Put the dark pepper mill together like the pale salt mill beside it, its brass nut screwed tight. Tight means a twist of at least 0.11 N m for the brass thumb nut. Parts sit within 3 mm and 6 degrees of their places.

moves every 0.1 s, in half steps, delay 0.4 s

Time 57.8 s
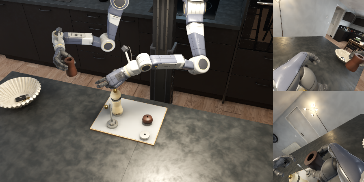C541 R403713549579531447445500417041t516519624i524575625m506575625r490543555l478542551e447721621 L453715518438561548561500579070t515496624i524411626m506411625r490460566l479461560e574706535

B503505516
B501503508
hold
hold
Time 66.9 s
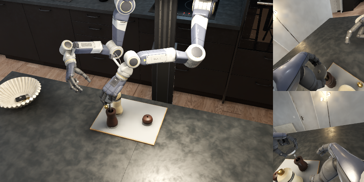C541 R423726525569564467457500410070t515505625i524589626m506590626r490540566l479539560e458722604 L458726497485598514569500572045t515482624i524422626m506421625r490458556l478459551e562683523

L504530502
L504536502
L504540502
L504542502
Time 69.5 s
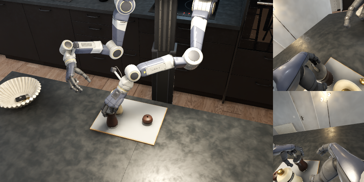C541 R423726525569564467457500410070t515505625i524589626m506590626r490540566l479539560e458722604 L458746497485598515569500572064t515493624i524414625m506414625r490460562l478460557e561690527

L603524490522500522500e598548529
L603538496522500522500e590548543
L603540498522498522500l500501501e577550556
L601540498522498524500e562546562
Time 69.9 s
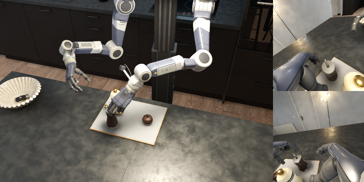C541 R423726525569564467457500410070t515505625i524589626m506590626r490540566l479539560e458722604 L469739493476595521568501573075t515498624i524408626m506408625r490460565l478460559e572693526

L601540496522498524500
L601542496522500522500
L599542497520500522500
L568540506514500517500
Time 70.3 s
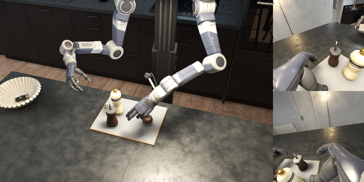C541 R423726525569564467457500410070t515505625i524589626m506590626r490540566l479539560e458722604 L492747492460584536567500574076t515499624i524408626m506408625r490460566l479461560e592704536

L520540518509500509500
L494530520
L493514511
hold
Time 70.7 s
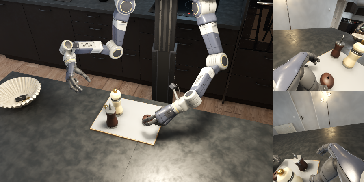C541 R423726525569564467457500410070t515505625i524589626m506590626r490540566l479539560e458722604 L512756491445569547566501575076t515499624i524408626m506408625r490460566l478461560e601712549

hold
hold
L493508509
L484518519
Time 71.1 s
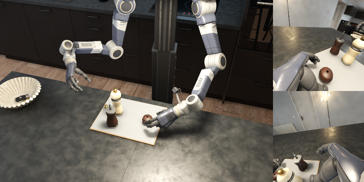C541 R423726525569564467457500410070t515505625i524589626m506590626r490540566l479539560e458722604 L512761494444567549566500575076t515499624i524408626m506408625r490460566l478461560e599715553

L480522522
L480524522t500495500i500504500m500504500
L484522519t500494500m500505500
L489516515i500504500m500505500
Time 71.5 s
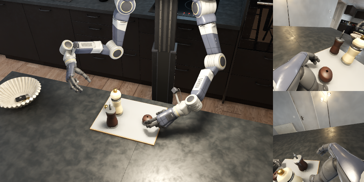C541 R423726525569564467457500410070t515505625i524589626m506590626r490540566l479539560e458722604 L511763495444567549566500575076t515499624i524408626m506408625r490460566l478461560e599715553

L495506508t500498500i499500500m500501500
L500502504t500493500i500504500m500503500r500499499l501499499
Lt500499500i500503500m500502500r500499500l501500500
Lt500494500m500503500l500500499
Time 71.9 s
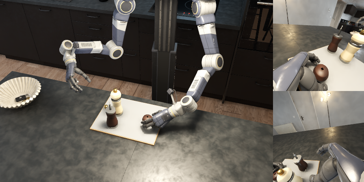C541 R423726525569564467457500410070t515505625i524589626m506590626r490540566l479539560e458722604 L507768499444567549566500575069t515495624i524411626m506411625r490460566l478461560e596716555

Lt500497500i500502500m500503500r500500501l500501500
Lt500495500i500505500m500505500l500499500
Lt500496500m500505500l501500500
Lt500496500i500505500m500505500
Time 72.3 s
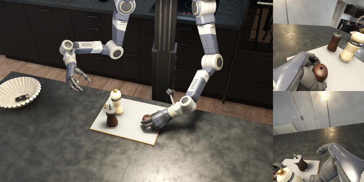C541 R423726525569564467457500410070t515505625i524589626m506590626r490540566l479539560e458722604 L506769500444567549566500575061t515490624i524414626m506414625r490459566l479461560e596717555

Lt500501500i500505500m500499500
Lt500492499m500504499r500500499
Lt501478497i499509499m500510498r500500497l500500498
Lt503465491i499515497m500516496l500500497
Lt503466491i498516497m500516496r500500497
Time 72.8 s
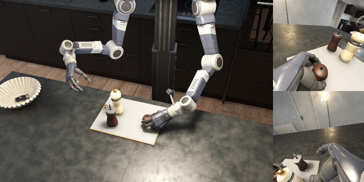C541 R423726525569564467457500410070t515505625i524589626m506590626r490540566l479539560e458722604 L506769500444567549566500575053t515487624i524419626m506419625r490460566l479461559e596717555

L502494502t503465491i498518497m500518496r500500497l501499497e507496493
L500474502r500500497
L496452500r500500497l501499498
L480434500t503465490r500500497l500500498
L464422501500498500500
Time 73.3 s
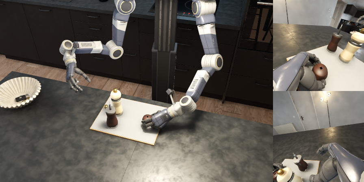C541 R423726525569564467457500410070t515505625i524589626m506590626r490540566l479539560e458722604 L506769500444567549566500575049t515484624i524420625m506419625r490460563l479461557e596717555

L452418499r500499497l500500498
L446420499e492474455
L444420499500498500500e489470449
L442422498m500518495r499499499l500499499
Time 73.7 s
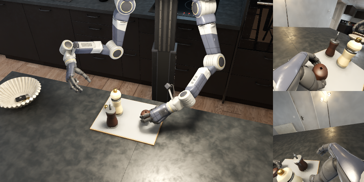C541 R423726525569564467457500410070t515505625i524589626m506590626r490540566l479539560e458722604 L503757500444567549566500575049t515484624i524421625m506420625r490460559l479460554e598716554

L438426498
L432432498500498502500
L424446497t502466490r500499499l500499499
L418456496500498500500
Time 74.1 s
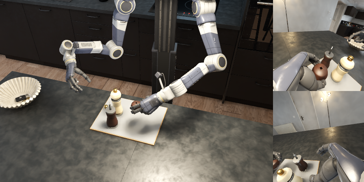C541 R423726525569564467457500410070t515505625i524589626m506590626r490540566l479539560e458722604 L490739499444567548565500576049t515484624i524420625m506420625r490459557l479460552e597711545

L418464498500498500500e438460460
L424472497e441464470
L450494499e455480486
L476512500
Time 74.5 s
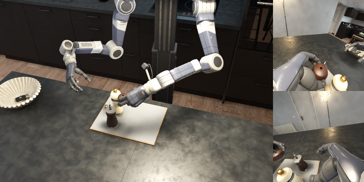C541 R423726525569564467457500410070t515505625i524589626m506590626r490540566l479539560e458722604 L474726498443567548564500576049t515484624i524420625m506420625r490458556l478459551e588704534

L496514502
L504504502500498502500
hold
hold
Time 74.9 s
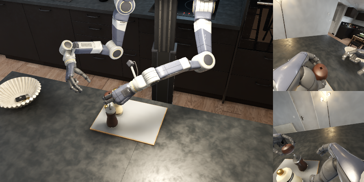C541 R422726525569564467457500410070t515505625i524589626m506590626r490540566l479539560e458722604 L459723497443567548564499577049t515484624i524420625m506420625r490458556l478458551e576696528

hold
hold
hold
hold
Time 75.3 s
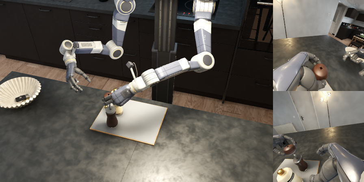C541 R423726525569564467457500410070t515505625i524589626m506590626r490540566l479539560e458722604 L459724497442567547563500577049t515484624i524420625m506420625r490458556l478458551e575697528

L504498504
hold
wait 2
L504510500500498500500
L504522500
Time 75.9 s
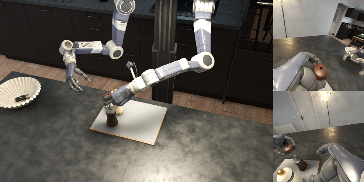C541 R423726525569564467457500410070t515505625i524589626m506590626r490540566l479539560e458722604 L458724497442567547563500577049t515484624i524420625m506420625r490458556l478458551e575697528

L504524502
L502522502
L502522502
L504520502
L504512502
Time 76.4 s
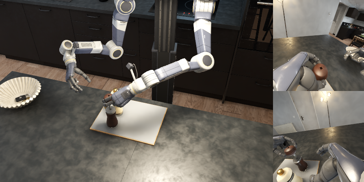C541 R423726525569564467457500410070t515505625i524589626m506590626r490540566l479539560e458722604 L459727497442567547563500578049t515484624i524420625m506420625r490458556l478458551e575698529

hold
hold
hold
hold
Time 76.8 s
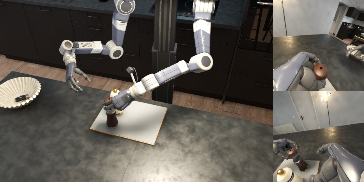C541 R423726525569564467457500410070t515505625i524589626m506590626r490540566l479539560e458722604 L459732497442567547563500578049t515484624i524420625m506420625r490458556l478458551e574700531

L502514502
L502530502
L504534502
L504528502
L502514502
L504506502
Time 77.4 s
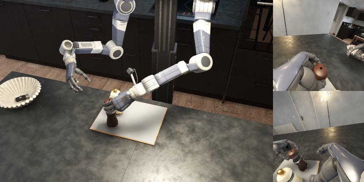C541 R423726525569564467457500410070t515505625i524589626m506590626r490540566l479539560e458722604 L459734497442567547563500578049t515484624i524420625m506420625r490458556l478458551e574700532

hold
L504504502500500498500
hold
hold
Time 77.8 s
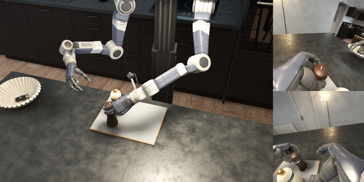C541 R423726525569564467457500410070t515505625i524589626m506590626r490540566l479539560e458722604 L458739497442566547563500578049t515484624i524421625m506420625r490458556l478458551e572702533

Lt501474494i498514498m500514497r500499500
Lt500491499i499505500m500505499r500499500
Lt500501500i500499500m500499500r500501500
Lt500502500i500498500m500498500r500501500
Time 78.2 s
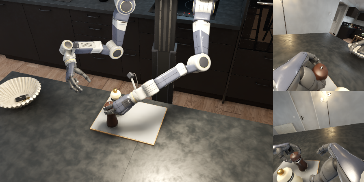C541 R423726525569564467457500410070t515505625i524589626m506590626r490540566l479539560e458722604 L458739497442567547563500578049t515484624i524421625m506420625r490458556l478458551e572702533

Lt500503500i500497500m500497500
Lt500503500i500496500m500496500
Lt500512500i499488500m500489500r500500503l500501504
Lt500510500i499490500m500492500r500501504l500501503
Lt500507500i499496500m500496500r500501507l501502506
Lt500501500l500501503
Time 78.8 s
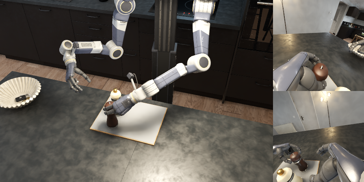C541 R423726525569564467457500410070t515505625i524589626m506590626r490540566l479539560e458722604 L459740497442567547563500578055t515487624i525418625m507418625r490458556l478458551e572702533

R504500502t500504500i500498500m500496500 L504502500500498500500t500498500i500503500m500502500r500501506l501501505
R514510503503496510500t500512500i500490500m500488500 L510516497502492504500t500495500i500499500
R524520504508494521500 L517534494503486506500t500491500i500502500m500504500r500500501l501500501
R534528505509494527500t500511500i500490500m500488500 L514552497507480511500t499500500i500501500m499500500r500500501l500500501e507528529
